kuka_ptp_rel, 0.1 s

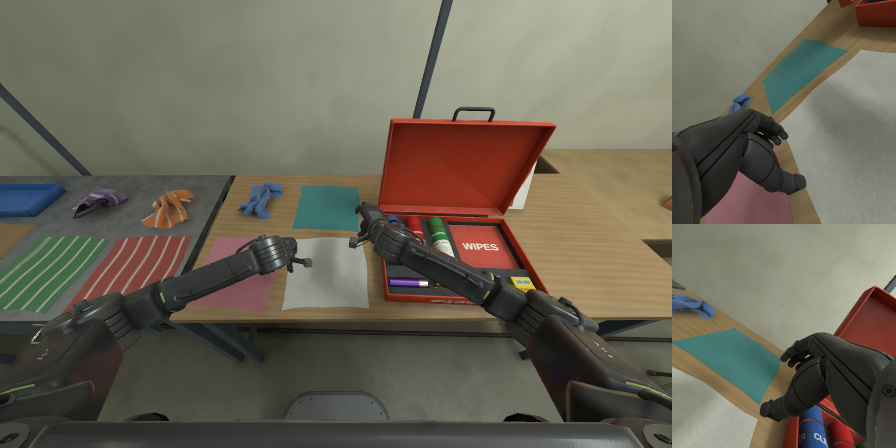R joints 40 34 -62 106 -1 -56 74, 581 -70 132, 41 22 -89, 91 2 42, 60, tips 13 3 105, 18 75 106, 3 76 105, -11 76 102, -23 77 91. L joints 40 41 -67 113 18 -76 68, 492 132 64, 0 0 -100, -100 -2 0, 52, tips 13 -7 105, 18 -72 105, 3 -72 105, -10 -72 102, -23 -73 92. Torso joints 774. Base. Head 0 49. Camera 132 0 641, 66 0 -75, 0 -100 0

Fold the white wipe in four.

R: PTP_REL {A1 -0.52, A2 -0.62, A3 -0.07, A4 0.46, A5 3.00, A6 -4.26, A7 -1.92}
R: GRIP(59.7)
L: GRIP(52.2)
